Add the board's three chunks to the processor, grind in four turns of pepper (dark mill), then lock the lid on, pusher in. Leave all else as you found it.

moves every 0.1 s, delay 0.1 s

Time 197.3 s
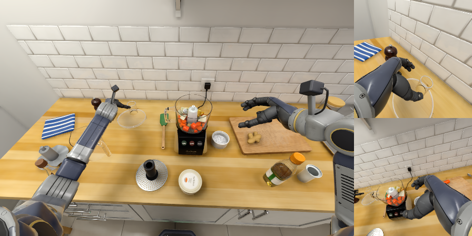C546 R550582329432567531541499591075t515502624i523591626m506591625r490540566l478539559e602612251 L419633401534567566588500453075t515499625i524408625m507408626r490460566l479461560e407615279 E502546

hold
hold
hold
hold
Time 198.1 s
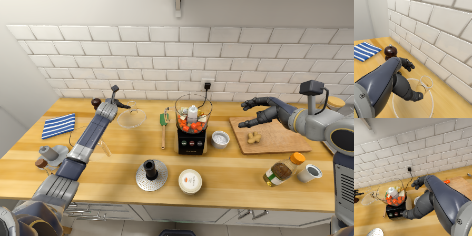C546 R550582329432567531541499591075t515502624i523591626m506591625r490540566l478539559e602612251 L419633401534567566588500453075t515499625i524408625m507408626r490460566l479461560e407615279 E502546

hold
hold
hold
hold
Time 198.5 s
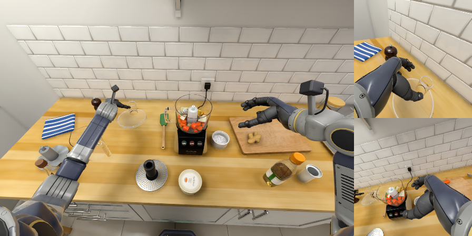C546 R550582329432567531541499591075t515502624i523591626m506591625r490540566l478539559e602612251 L419633401534567566588500453075t515499625i524408625m507408626r490460566l479461560e407615279 E502546

hold
hold
hold
hold
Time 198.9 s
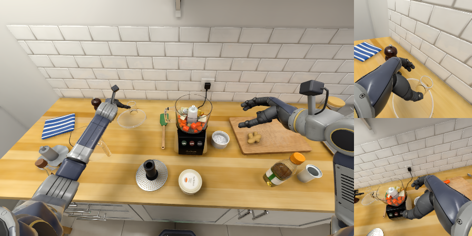C546 R550582329432567531541499591075t515502624i523591626m506591625r490540566l478539559e602612251 L419633401534567566588500453075t515499625i524408625m507408626r490460566l479461560e407615279 E502546

hold
hold
hold
hold
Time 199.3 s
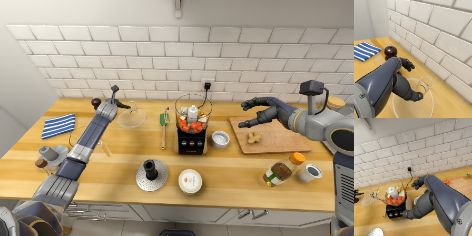C546 R550582329432567531541499591075t515502624i523591626m506591625r490540566l478539559e602612251 L419633401534567566588500453075t515499625i524408625m507408626r490460566l479461560e407615279 E502546

hold
hold
hold
hold
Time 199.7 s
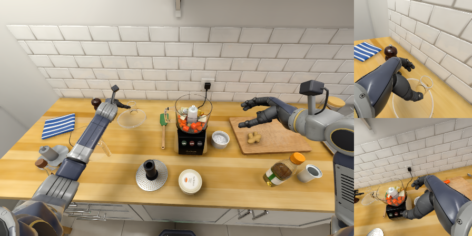C546 R550582329432567531541499591075t515502624i523591626m506591625r490540566l478539559e602612251 L419633401534567566588500453075t515499625i524408625m507408626r490460566l479461560e407615279 E502546

hold
hold
hold
hold
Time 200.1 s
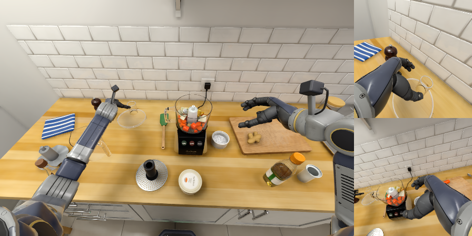C546 R550582329432567531541499591075t515502624i523591626m506591625r490540566l478539559e602612251 L419633401534567566588500453075t515499625i524408625m507408626r490460566l479461560e407615279 E502546

hold
hold
hold
hold
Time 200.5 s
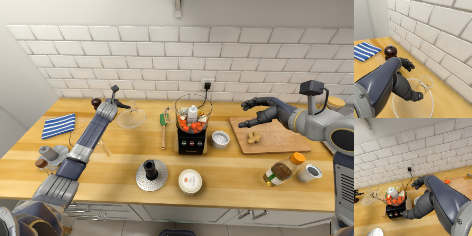C546 R550582329432567531541499591075t515502624i523591626m506591625r490540566l478539559e602612251 L419633401534567566588500453075t515499625i524408625m507408626r490460566l479461560e407615279 E502546

hold
hold
hold
hold
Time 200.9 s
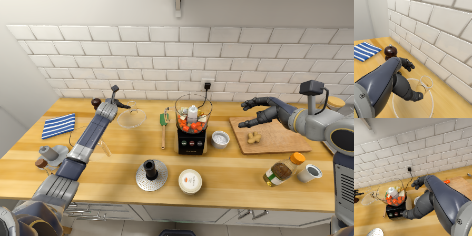C546 R550582329432567531541499591075t515502624i523591626m506591625r490540566l478539559e602612251 L419633401534567566588500453075t515499625i524408625m507408626r490460566l479461560e407615279 E502546

hold
hold
hold
hold
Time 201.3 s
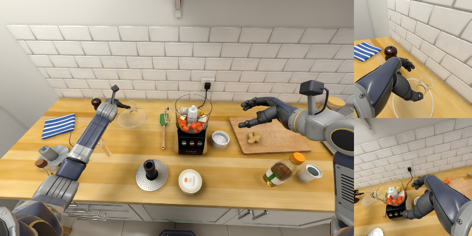C546 R550582329432567531541499591075t515502624i523591626m506591625r490540566l478539559e602612251 L419633401534567566588500453075t515499625i524408625m507408626r490460566l479461560e407615279 E502546

hold
hold
hold
hold
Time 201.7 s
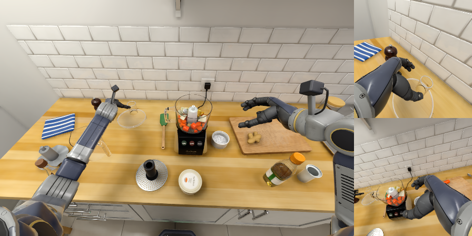C546 R550582329432567531541500591075t515502624i523591626m506591625r490540566l478539559e602612251 L419633401534567566588500453075t515499625i524408625m507408626r490460566l479461560e407615279 E502546

hold
hold
hold
hold
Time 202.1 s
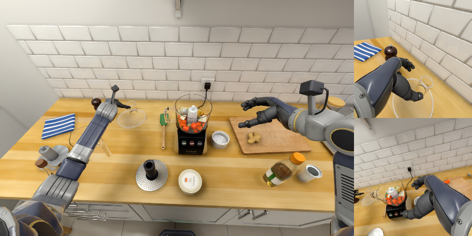C546 R550582329432567531541499591075t515502624i523591626m506591625r490540566l478539559e602612251 L419633401534567566588500453075t515499625i524408625m507408626r490460566l479461560e407615279 E502546

hold
hold
hold
hold
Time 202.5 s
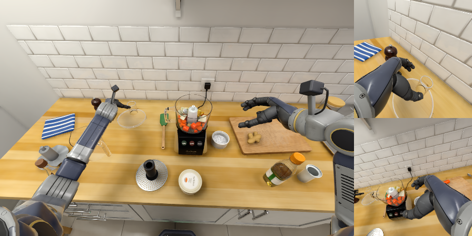C546 R550582329432567531541499591075t515502624i523591626m506591625r490540566l478539559e602612251 L419633401534567566588500453075t515499625i524408625m507408626r490460566l479461560e407615279 E502546

hold
hold
hold
hold
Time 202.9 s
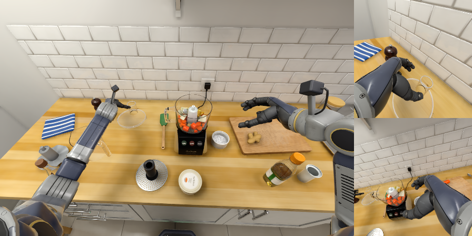C546 R550582329432567531541500591075t515502624i523591626m506591625r490540566l478539559e602612251 L419633401534567566588500453075t515499625i524408625m507408626r490460566l479461560e407615279 E502546

hold
hold
hold
hold
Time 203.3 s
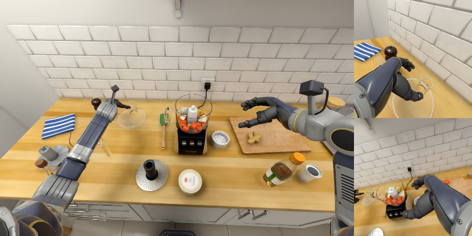C546 R550582329432567531541499591075t515502624i523591626m506591625r490540566l478539559e602612251 L419633401534567566588500453075t515499625i524408625m507408626r490460566l479461560e407615279 E502546

hold
L503506505498500499500i499501500
L505513511496500500500t500497500i499504500m500503500
L506517515496500500500t500496500i500503500m500502499
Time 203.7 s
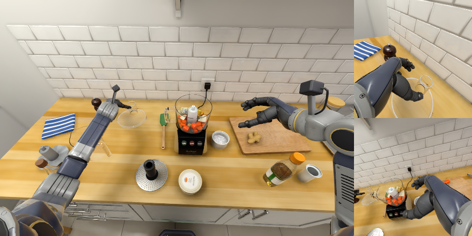C546 R559583331432567531541499591075t515502624i523591626m506591625r490540566l478539559e611613253 L428636405535568564588499453075t515498625i524409625m507408626r490460566l479461560e416615283 E502546

L507517516496500500500t501487500i500506500m499507499r500500498l500499498
L507515513497500500500t500498500i500502500m500502500r500500501l500499500
L506512510t500502500i500499500r500500501l500500501
L505512509m500498500
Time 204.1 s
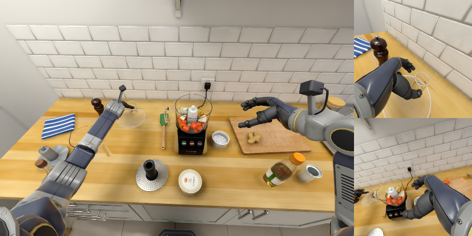C546 R550582329432567531541500591075t515502624i523591626m506591625r490540566l478539559e602612251 L422643409535572560588497453062t515491625i524414625m506413625r490460566l479460559e411610288 E502546

L505511509m500499500
L506511508
L505510507
L503505504
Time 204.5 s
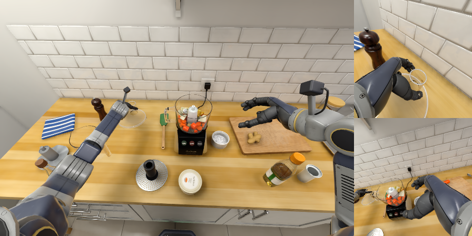C546 R550582329432567531541499591075t515502624i523591626m506591625r490540566l478539559e602612251 L425648414535572560588497453068t515495625i524412625m506412625r490460566l479461560e415609292 E502546

hold
L500499499
Lt500497500i500504500m500504500
Lt500489500i500512500m500512500
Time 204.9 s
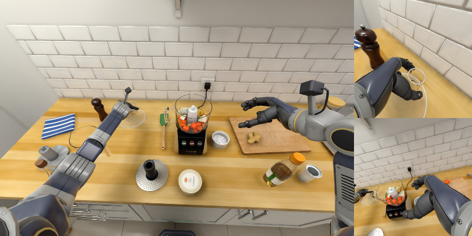C546 R550582329432567531541499591075t515502624i523591626m506591625r490540566l478539559e602612251 L425649415535572560588497453067t515495625i524412625m506412625r490460566l479461560e416608293 E502546

Li500512500m500512500
Lt500490500i500512500m500512500
Lt500502500i500501500m500501500
Lt500490499i499503500m500504499r500500499l500500499
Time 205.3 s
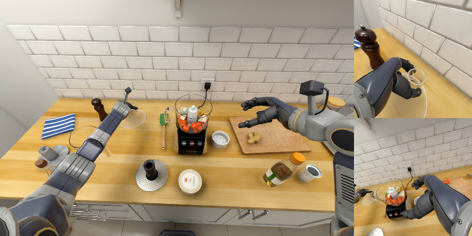C546 R550582329432567531541500591075t515502624i523591626m506591625r490540566l478539559e602612251 L425649415535572560588497453048t515487625i524423626m507423626r490460566l479461560e417608293 E502546

Lt501478496i499508498m500508497r500500497l501500497
Lt502470493i499513497m499512496
L500498498t502472494m499513496r500500497l501499497
L499490497t502471493i499516497m499516496r500500497l501500497
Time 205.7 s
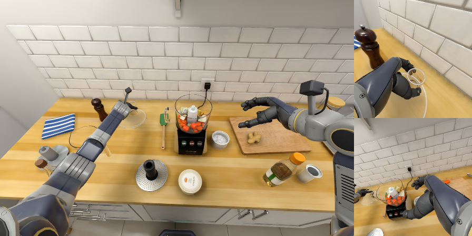C546 R550582329432567531541500591075t515502624i523591626m506591625r490540566l478539559e602612251 L426649415535572560588497453046t515484624i524423625m506423625r490460564l479461557e417608293 E502546

L499480496m500516496r500500497l500500498e492496500
L499474495500500500500t503471493r500500497l500500498
L499473494
L500475495r500499497l500499498
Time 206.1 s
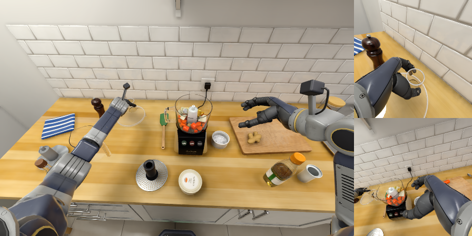C546 R559583331432567531541500591075t515502624i523591626m506591625r490540566l478539559e611613253 L434641414534572560588497454046t514485624i524424625m507423625r490460560l479460554e422608294 E502546

L500478496
L500487497
L500495498r500499498l500499498
hold
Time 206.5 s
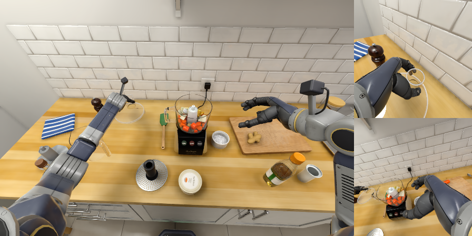C546 R550582329432567531541499591075t515502624i523591626m506591625r490540566l478539559e602612251 L425634412534572560588497453046t514485624i524424625m507423625r490459558l478459552e412606292 E502546

hold
Lt504470493r499498499
hold
hold
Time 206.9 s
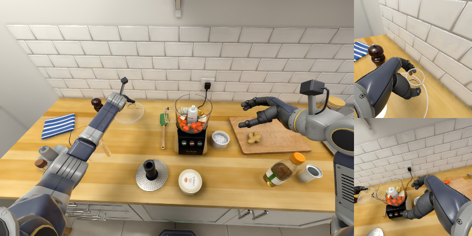C546 R559583331432567531541500591075t515502624i523591626m506591625r490540566l478539559e611613253 L434635414534572560588497453046t515485625i524424625m507423625r490457556l478458551e421608294 E502546

hold
hold
hold
hold
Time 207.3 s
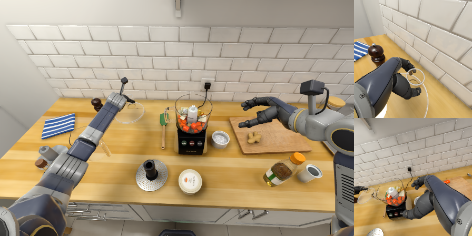C546 R550582329432567531541500591075t515502624i523591626m506591625r490540566l478539559e602612251 L425634412534572560588497453046t515485625i524424625m507423625r490457556l478458551e412606292 E502546

hold
hold
hold
hold
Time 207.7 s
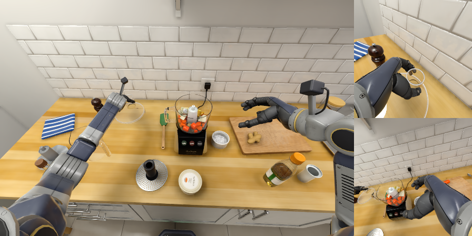C546 R550582329432567531541500591075t515502624i523591626m506591625r490540566l478539559e602612251 L425634412534572560588497453046t515485625i524424625m507423625r490457556l478458551e412606292 E502546

hold
hold
hold
hold
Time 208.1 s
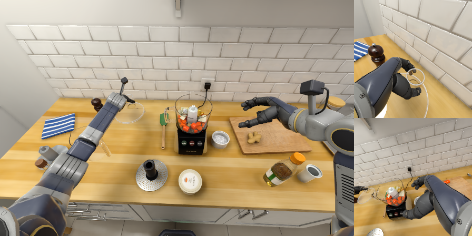C546 R550582329432567531541500591075t515502624i523591626m506591625r490540566l478539559e602612251 L425634412534572560588497453046t515485625i524424625m507423625r490457556l478458551e412606292 E502546

hold
hold
hold
hold
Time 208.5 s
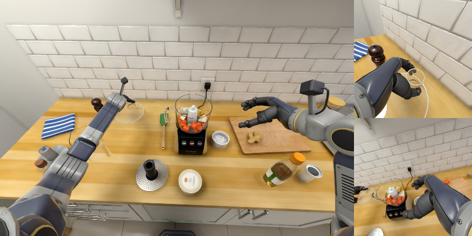C546 R550582329432567531541500591075t515502624i523591626m506591625r490540566l478539559e602612251 L425634412534572560588497453046t515485625i524424625m507423625r490457556l478458551e412606292 E502546

hold
hold
Lt505470492i497515497
hold
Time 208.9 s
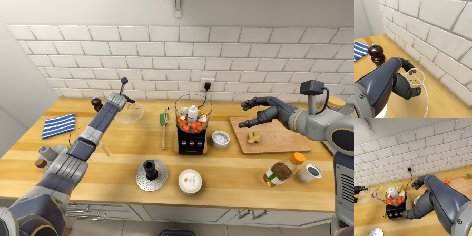C546 R550582329432567531541500591075t515502624i523591626m506591625r490540566l478539559e602612251 L425634412534572560588497453046t515485625i524424625m507423625r490457556l478458551e412606292 E502546

hold
hold
Lt502470493
hold
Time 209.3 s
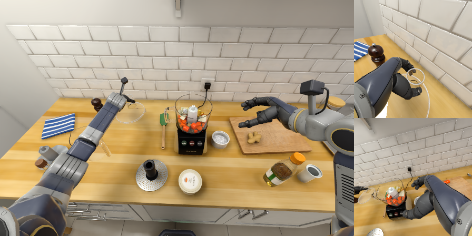C546 R550582329432567531541500591075t515502624i523591626m506591625r490540566l478539559e602612251 L425634412534572560588497453046t517485624i523424625m506424625r490457556l478458551e412606292 E502546

hold
hold
Lt501470493
hold
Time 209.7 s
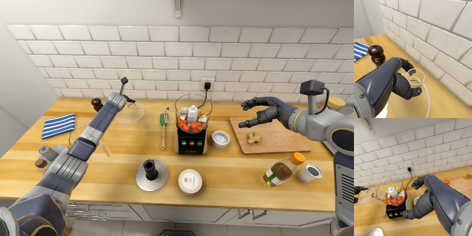C546 R550582329432567531541500591075t515502624i523591626m506591625r490540566l478539559e602612251 L425634412534572560588497453046t517485624i523424625m506424625r490457556l478458551e412606292 E502546

hold
hold
hold
hold
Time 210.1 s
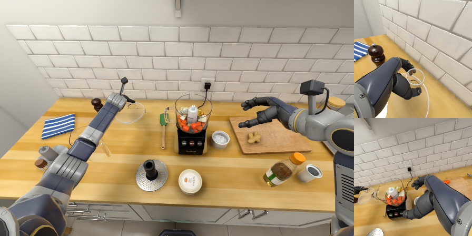C546 R550582329432567531541500591075t515502624i523591626m506591625r490540566l478539559e602612251 L425634412534572560588497453046t516485624i523424625m506424625r490457556l478458551e412606292 E502546

hold
hold
L506489496499499500500t501470493i499515498
L514478493499497500500
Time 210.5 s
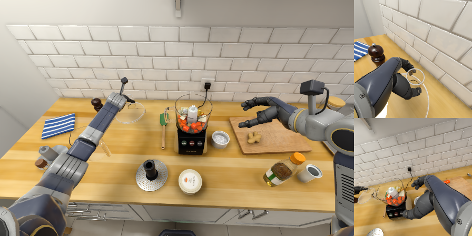C546 R550582329432567531541500591075t515502624i523591626m506591625r490540566l478539559e602612251 L425634412534572560589497454046t516485624i523424625m506424625r490457556l478458551e412606292 E502546

L522467490500496500500e503492508
L527461488499495500500e504488512
L529456487499495500500
L530455487499495500500
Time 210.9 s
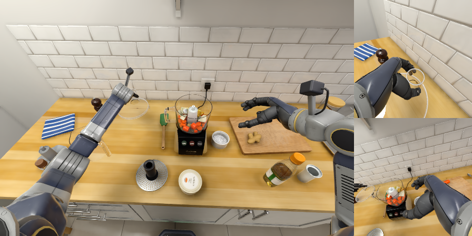C546 R559583331432567531541499591075t515502624i523591626m506591625r490540566l478539559e611613253 L444621410530573562591496460046t514485624i523424626m506423626r490457556l478458551e422605297 E502546

L530456487498495500500
L530456487498494501500e516477521
L529455487499494501500e517474521
L530455487499495500500e520473521
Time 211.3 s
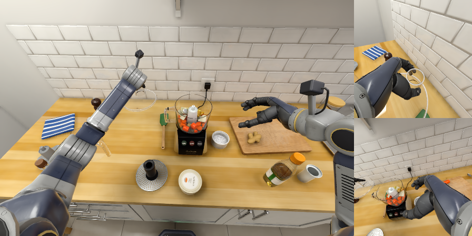C546 R550582329432567531541500591075t515502624i523591626m506591625r490540566l478539559e602612251 L448600403524574563595497468046t514485624i523424626m506423626r490457556l478458551e418597302 E502546

L530456487498495500500e524472520
L531457486498494500500e528470519
L534461485499494500500e530471516
L539467483499494500500e534473513
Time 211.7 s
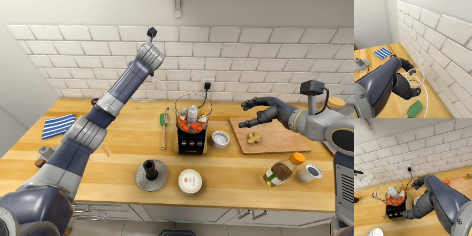C546 R550582329432567531541500591075t515502624i523591626m506591625r490540566l478539559e602612251 L461582397519575563597496476046t514485624i524424626m506423626r490457556l478458551e428585311 E502546

L543477481499494500500e539477510
L546487480499494500500e541484505
L548497479499494501500e543489501
L548503479498494500500e543490498
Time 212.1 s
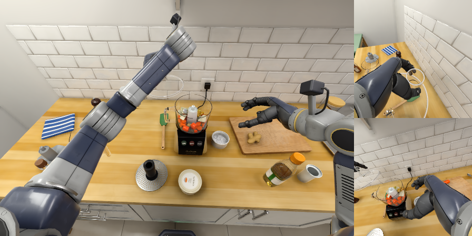C546 R550582329432567531541500591075t515502624i523591626m506591625r490540566l478539559e602612251 L480574389513576564599496485046t514485624i524424626m506423626r490457556l478458551e444576315 E502546

L545505480499495500500e540491496
L542505481499496500500t504470493m499516495e530480497
L537506483499496500500e522470498
R498499499 L532506485499496500500e523475495
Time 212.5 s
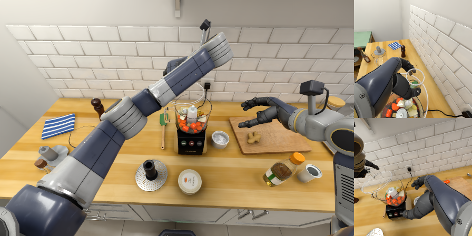C546 R550582329432567531541500591075t515502624i523591626m506591625r490540566l478539559e601612251 L500577381507577564600497493046t515485624i523424626m506424626r490457556l478458551e460570314 E502546

L523510488499497499500e521491494
L512515493499499499500e511504496
L503513497e504505499
L499505498
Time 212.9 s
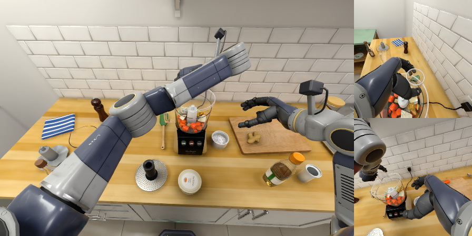C546 R550582329432567531541500591075t515502624i523591626m506591625r490540566l478539559e601612252 L509582378505577563600497496046t515485624i523424626m506424626r490457556l478458551e467565312 E502546

L498500498
hold
hold
hold
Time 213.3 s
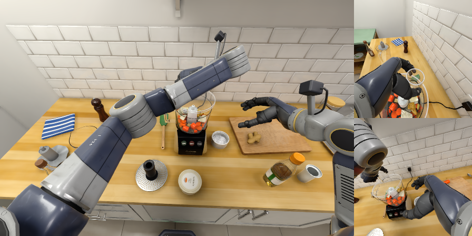C546 R550582329432567531541500591075t515502624i523591626m506591625r490540566l478539559e601612251 L509583377505577563600496496046t515485624i523424626m506424626r490457556l478458551e468566312 E502546

hold
hold
hold
L498499498
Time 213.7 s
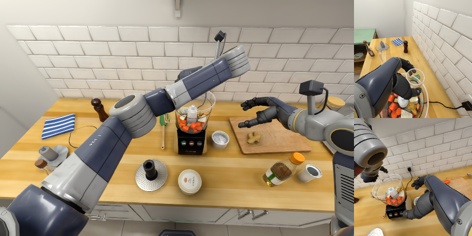C546 R550582329432567531541500591075t515502624i523591626m506591625r490540566l478539559e601612251 L509583378505578563600496496046t515485624i523424626m506424626r490457556l478458551e468566312 E502546

hold
hold
hold
hold
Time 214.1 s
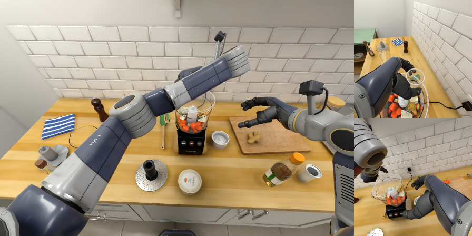C546 R550582329432567531541500591075t515502624i523591626m506591625r490540566l478539559e601612251 L509583377505577563600496496046t515485624i523424626m506424626r490457556l478458551e467566312 E502546

hold
hold
Lt502471493i499515497
hold
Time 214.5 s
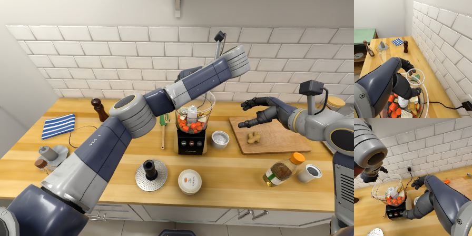C546 R550582329432567531541500591075t515502624i523591626m506591625r490540566l478539559e601612251 L509583377505578563600496496046t515485624i523424626m506424626r490457556l478458551e467566312 E502546

hold
hold
hold
hold
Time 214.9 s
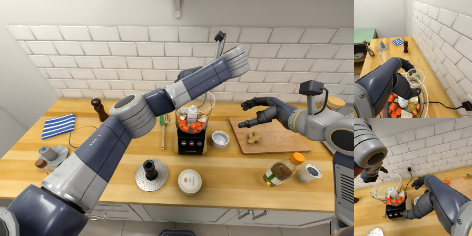C546 R550582329432567531541500591075t515502624i523591626m506591625r490540566l478539559e601612251 L509583377505578563600496496046t515485624i524424626m506424626r490457556l478458551e467566312 E502546

hold
hold
hold
hold
